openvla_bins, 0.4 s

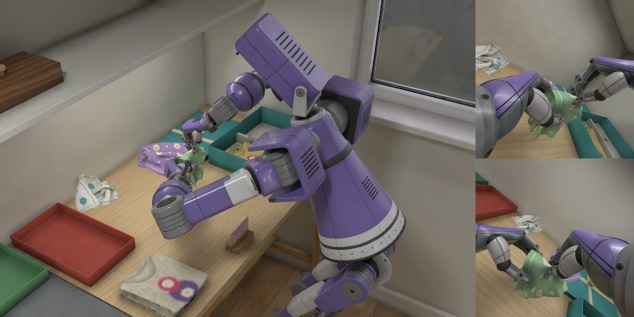R -164 -35 2009, -12 79 59, -90 -34 26, 0, tips 14 35 125, 21 48 125, 6 50 127, -13 47 122. L -172 16 2004, 51 -19 84, 84 30 -45, 31, tips 15 -23 124, 21 -68 125, 4 -69 125, -12 -69 122. Base. Camera 1281, 0 -83 -55

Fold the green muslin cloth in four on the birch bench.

128 128 128 128 128 128 0 128 128 128 128 128 128 128 128 128 128 128 128 128 128 128 128 128 128 48 128 124 128 128 132 128 128 132 128 128 134 128 128 128 128
